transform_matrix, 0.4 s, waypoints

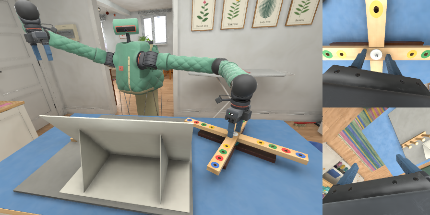R 737 3 396, 0 0 -100, 0 100 0, 110. L 518 938 74, 0 0 -100, -92 39 0, 55. Base. Camera 1134 937 449, -78 -46 -41, -49 87 -4
right matrix: -1.000 0.000 0.001 0.737 0.000 1.000 0.003 0.003 -0.001 0.003 -1.000 0.396; gripper: 0.110
left matrix: -0.394 -0.919 0.004 0.518 -0.919 0.394 0.000 0.938 -0.002 -0.003 -1.000 0.074; gripper: 0.055
base: 0.000 0.000 0.000

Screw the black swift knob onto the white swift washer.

right matrix: -1.000 0.000 0.001 0.737 0.000 1.000 0.001 0.003 -0.001 0.001 -1.000 0.396
left matrix: -0.353 -0.936 -0.001 0.532 -0.936 0.353 -0.004 0.907 0.004 0.000 -1.000 0.110
